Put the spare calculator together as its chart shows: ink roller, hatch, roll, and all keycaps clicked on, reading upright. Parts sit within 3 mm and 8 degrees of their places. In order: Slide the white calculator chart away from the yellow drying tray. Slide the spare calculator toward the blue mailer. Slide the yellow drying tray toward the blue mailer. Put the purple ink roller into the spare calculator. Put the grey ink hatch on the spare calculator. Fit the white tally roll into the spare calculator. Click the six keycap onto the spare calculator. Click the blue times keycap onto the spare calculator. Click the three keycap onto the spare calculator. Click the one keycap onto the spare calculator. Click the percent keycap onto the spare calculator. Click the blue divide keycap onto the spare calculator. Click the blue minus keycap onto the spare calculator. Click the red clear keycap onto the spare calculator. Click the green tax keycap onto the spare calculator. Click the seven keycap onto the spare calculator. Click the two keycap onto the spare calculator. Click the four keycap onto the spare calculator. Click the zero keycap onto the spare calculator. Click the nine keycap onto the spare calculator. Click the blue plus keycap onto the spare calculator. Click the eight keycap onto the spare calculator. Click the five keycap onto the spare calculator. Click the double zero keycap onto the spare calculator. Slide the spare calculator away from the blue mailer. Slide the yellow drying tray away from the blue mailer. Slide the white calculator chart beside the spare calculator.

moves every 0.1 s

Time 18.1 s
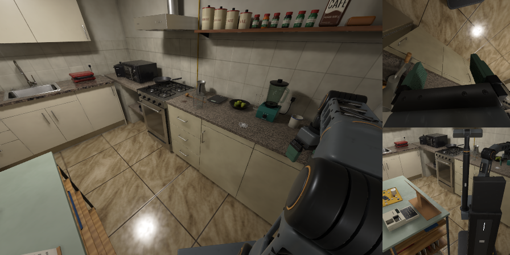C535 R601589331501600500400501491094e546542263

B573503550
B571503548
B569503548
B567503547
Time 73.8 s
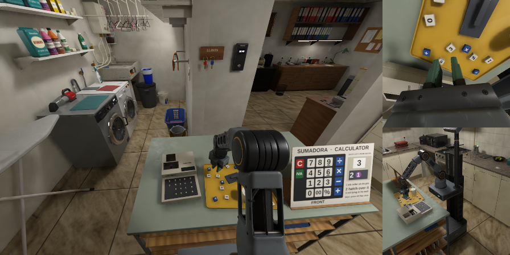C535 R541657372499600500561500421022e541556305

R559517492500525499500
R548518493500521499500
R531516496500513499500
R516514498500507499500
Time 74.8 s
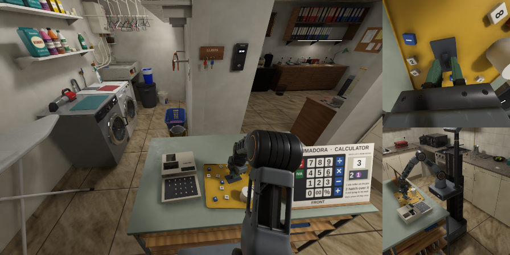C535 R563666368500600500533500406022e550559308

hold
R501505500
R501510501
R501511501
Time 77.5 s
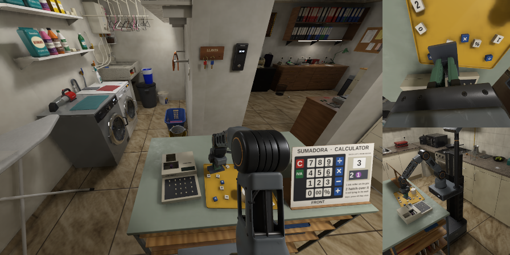C535 R533653372501600501527500404011e537555304

R430492508499504501500
R430495509500504501500
R430497509500504500500
R430499509500504500500
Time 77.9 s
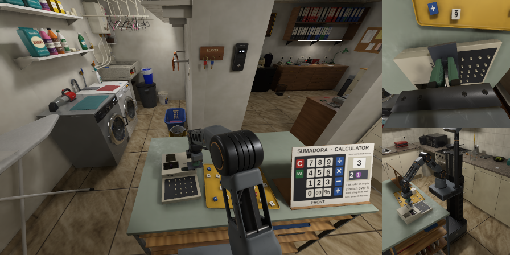C535 R503651376501600500522500402011e525559307

R431501509500504501500
R438504508500504501500
R447507507500503501500
R463508505500502501500
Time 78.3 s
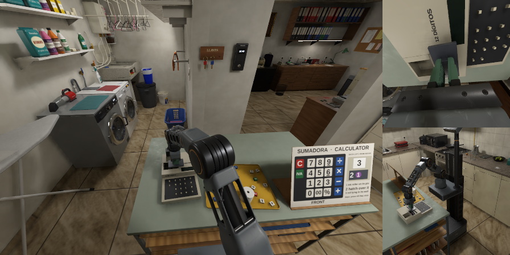C535 R477652379501600500516500401011e513567312

R479508503
R492506501
hold
hold
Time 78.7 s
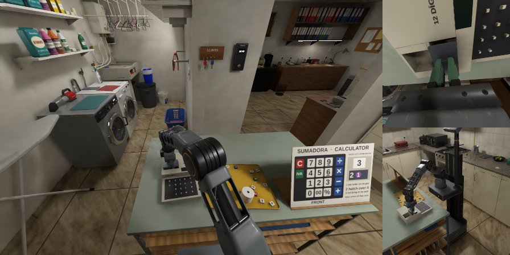C535 R471654380500600500515500401011e510571313

hold
hold
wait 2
R500501501504501502500
R499502501507501505500
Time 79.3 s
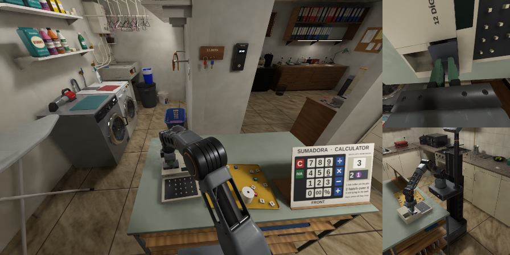C535 R471654380498600503515504401011e510570313

R500503500507500506500
R501504500506500505500
R503504499504500502500
R504502497501500500500
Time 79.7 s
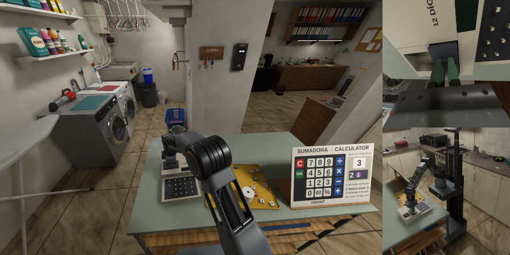C535 R472656380492599511514512402011e512566310

R503503498497500497500
R500505500493500495500
R499507501492500494500
R499507501494500495500
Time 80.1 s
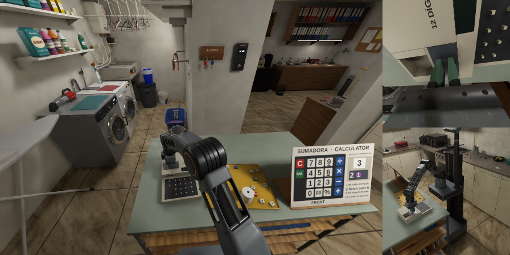C535 R472658380499600502515502401011e510570313

hold
R499502500
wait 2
R500502500500500500510
R500502500500500500507
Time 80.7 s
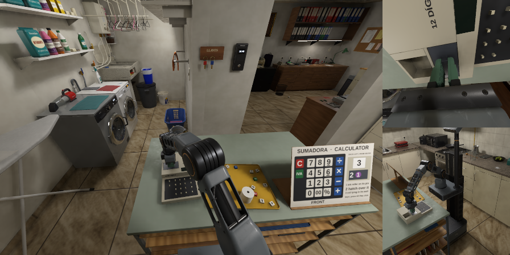C535 R471658380500600500515500401011e509572314

hold
hold
hold
hold
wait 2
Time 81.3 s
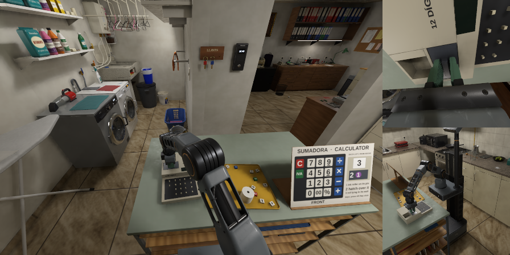C535 R471659380500600500515500401018e509572314

R500493500500500500540
R502486500500501499540
R514485496501505495540
R530489490501509490540
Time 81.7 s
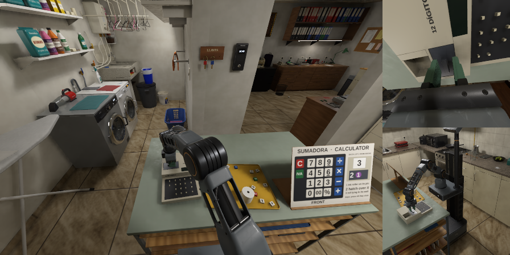C535 R476654379505600501510500400032e510570312

R547493483500514485540
R559495479499518482540
R565497477498519480533
R566499476497519479500
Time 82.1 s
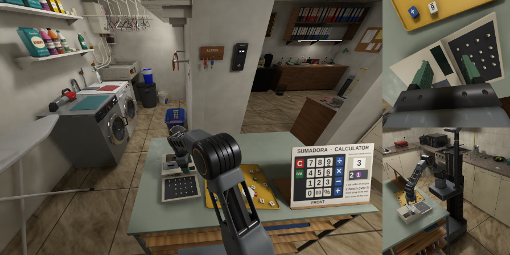C535 R500652370530595495484500401068e516562308

R565500475496520478500
R565500474494520479500
R565501474492520480500
R564501474491520480500
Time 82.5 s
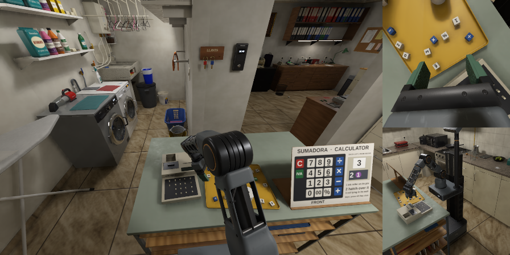C535 R528653359552581474456500410079e523560308

R563502474489520481500
R563502473488520482500
R562504473487520483500
R559505474486519484500
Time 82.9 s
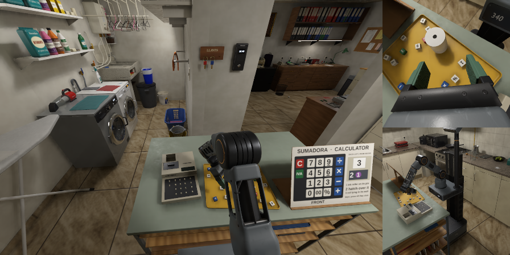C535 R554654348558560445432500427079e532564315

R552506477487517487500
R542507481489514490500
R528507488492509493500
R516507493495505496500
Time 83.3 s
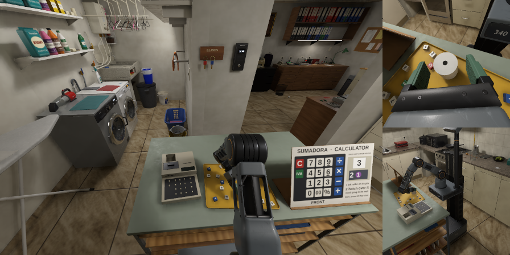C535 R570657341554544428420500440079e541571321

R507505497
hold
hold
hold
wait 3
